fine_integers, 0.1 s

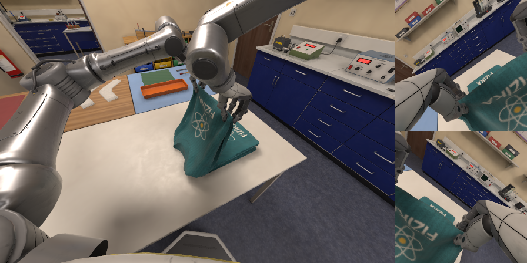R 497 -64 1091, 0 0 -100, 53 -84 0, 2, tips 16 35 135, 25 52 135, 6 55 136, -12 53 132. L 675 50 1090, -1 0 -100, -53 85 0, 3, tips 16 -34 135, 25 -52 135, 7 -55 137, -11 -52 132. Base. Head 6 46. Camera 137 9 1380, 69 7 -72, 10 -100 0
49660,-6391,109079,-30145,-8740,22,202,1596,3513,13472,2531,5195,13501,616,5475,13605,-1153,5264,13191,67474,4954,109017,8606,-30136,-28,331,1574,-3387,13482,2499,-5225,13512,736,-5451,13660,-1146,-5197,13171,0,0,0,980,8002

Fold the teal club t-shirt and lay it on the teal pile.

50664,-8058,107201,-30167,-8762,3,0,2294,8388,10954,1666,2631,12113,547,3875,12734,-1135,5133,13176,68603,3197,107214,8653,-30172,19,0,2270,-8356,10875,1740,-2660,12121,447,-3710,12703,-1139,-5078,13172,7,-13,-1,976,8002
